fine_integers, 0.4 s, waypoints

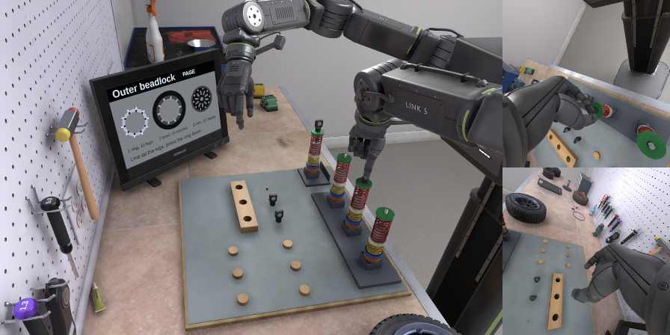R 595 -100 252, -16 8 -98, 49 87 0, 28, tips 13 11 104, 13 68 105, 5 36 62, -8 34 55, -18 33 50. L 370 37 189, 12 25 -96, 45 85 28, 8, tips 13 -25 104, 14 -54 105, 6 -38 53, -8 -35 48, -18 -35 43. Base. Camera 717 581 601, -16 -81 -57, -98 18 3
59540,-9952,25200,-7477,-28718,-637,2819,1264,1115,10434,1274,6753,10544,539,3636,6205,-820,3407,5526,-1768,3316,4993,37025,3728,18936,7335,29617,4171,793,1293,-2518,10408,1385,-5362,10514,566,-3779,5294,-820,-3541,4771,-1832,-3527,4299,0,0,0

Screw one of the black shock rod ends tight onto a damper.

59537,-9993,25216,-7474,-28712,-641,2833,1197,1042,10429,1312,6746,10545,540,3637,6216,-821,3408,5527,-1749,3317,5006,36976,3601,18883,13613,26706,3720,0,1390,-4180,9826,1507,-3683,9930,568,-3783,5288,-831,-3483,4832,-1806,-3530,4287,15,-10,0
